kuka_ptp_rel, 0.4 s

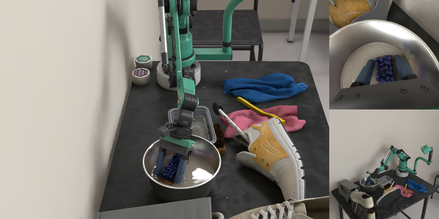R joints -7 50 134 -22 59 -141, 491 5 802, 55 -26 -80, -42 -91 0, 45. Camera 1234 98 1572, -79 -10 -61, -8 100 -5

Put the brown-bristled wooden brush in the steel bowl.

PTP_REL {A1 -0.26, A2 -4.39, A3 -3.06, A4 -0.14, A5 0.10, A6 0.28}
